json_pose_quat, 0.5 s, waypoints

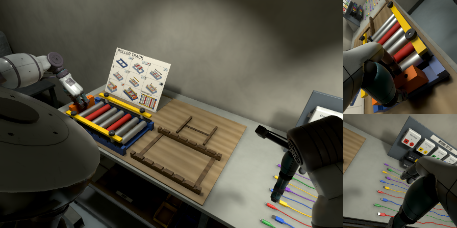R 635 -256 320, 0 0 -100, 100 0 0, 119, tips 21 -14 152, 30 130 154, 6 130 155. L 503 775 88, 18 12 -98, -28 96 6, 27, tips 21 -35 153, 30 -82 155, 6 -83 154. Base. Camera 128 -288 795, 59 55 -59, 72 -70 6
{"right": {"position": [0.635, -0.256, 0.320], "rotation": [0.000, 0.707, 0.707, 0.000], "gripper": 0.119, "thumb": [0.021, -0.014, 0.152], "index": [0.030, 0.130, 0.154], "middle": [0.006, 0.130, 0.155]}, "left": {"position": [0.503, 0.775, 0.088], "rotation": [0.098, -0.137, 0.985, 0.046], "gripper": 0.027, "thumb": [0.021, -0.035, 0.153], "index": [0.030, -0.082, 0.155], "middle": [0.006, -0.083, 0.154]}, "base": [0.000, 0.000, 0.000]}

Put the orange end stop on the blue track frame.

{"left": {"position": [0.498, 0.795, 0.160], "gripper": 0.044, "thumb": [0.022, -0.025, 0.153], "index": [0.030, -0.091, 0.155], "middle": [0.006, -0.092, 0.154]}}
